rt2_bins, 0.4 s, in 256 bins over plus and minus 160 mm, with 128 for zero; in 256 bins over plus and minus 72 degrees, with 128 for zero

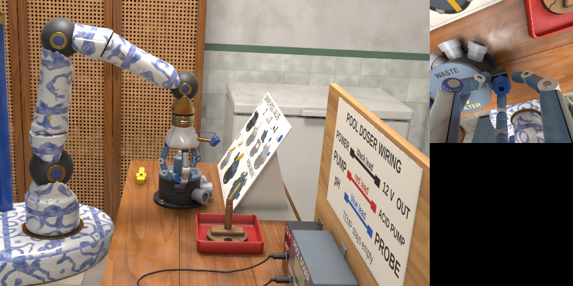R 388 -81 942, 0 1 -100, -91 -42 -1, 39, tips 0 -28 146, 24 13 146, -23 14 146. Camera -85 -1486 1507, 36 89 -30, 93 -36 6

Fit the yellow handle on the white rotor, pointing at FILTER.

0 127 130 168 128 128 140 168 128 123 128 132 130 128 124 130 128
